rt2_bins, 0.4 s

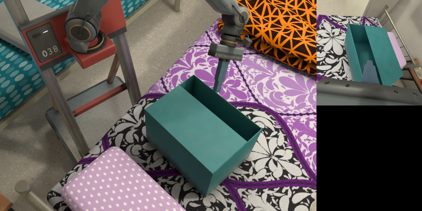R 541 293 278, 39 -52 -76, -33 -85 42, 0. Camera 1035 -336 1242, -47 34 -81, 58 81 0

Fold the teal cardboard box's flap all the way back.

0 134 122 120 129 129 126 254
